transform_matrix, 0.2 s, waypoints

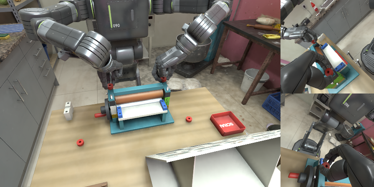R 460 -124 1061, 0 1 -100, -94 33 0, 10, tips 27 37 122, 24 62 124, 5 62 124, -10 42 57, -22 42 51. L 464 99 1062, 0 0 -100, 16 99 0, 17, tips 15 -32 124, 23 -64 125, 6 -65 125, -9 -41 57, -21 -40 52. Base. Camera 966 -114 1429, -75 17 -64, 23 97 -1
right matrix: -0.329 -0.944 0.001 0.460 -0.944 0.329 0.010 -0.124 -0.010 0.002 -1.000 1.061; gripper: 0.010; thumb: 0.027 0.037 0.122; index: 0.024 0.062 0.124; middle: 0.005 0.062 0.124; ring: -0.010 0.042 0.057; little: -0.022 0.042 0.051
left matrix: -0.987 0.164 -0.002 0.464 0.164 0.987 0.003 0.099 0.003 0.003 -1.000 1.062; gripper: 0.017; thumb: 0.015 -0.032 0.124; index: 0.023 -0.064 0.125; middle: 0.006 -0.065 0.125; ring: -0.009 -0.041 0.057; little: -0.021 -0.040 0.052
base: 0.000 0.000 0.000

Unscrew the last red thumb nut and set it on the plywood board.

right matrix: -0.180 -0.984 0.000 0.460 -0.984 0.180 0.006 -0.122 -0.006 0.001 -1.000 1.062; thumb: 0.021 0.036 0.123; index: 0.023 0.062 0.124; middle: 0.006 0.063 0.124; ring: -0.010 0.041 0.058; little: -0.022 0.042 0.053
left matrix: -1.000 0.020 -0.002 0.463 0.020 1.000 -0.001 0.100 0.001 -0.001 -1.000 1.062; gripper: 0.003; thumb: 0.015 -0.034 0.123; index: 0.024 -0.062 0.124; middle: 0.006 -0.064 0.124; ring: -0.009 -0.041 0.058; little: -0.021 -0.040 0.053
